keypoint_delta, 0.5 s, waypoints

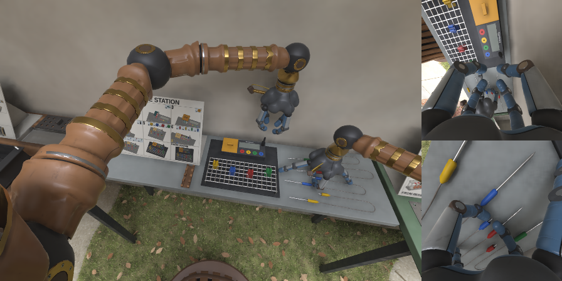R 460 768 419, 0 100 1, 21 0 98, 14, tips 0 -18 163, 146 0 158, 0 16 161, -146 0 158. L 246 558 546, 0 100 0, -39 0 92, 38, tips 0 29 179, 29 0 179, 0 -29 179, -29 0 179. Base. Camera 770, 0 77 64, 100 0 0

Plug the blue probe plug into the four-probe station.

R500503500503499506500500490t500507500i500500500m500498502r500500500 L501500500498500500499500501t500500500i500500500m500500500r500500499 B500500500
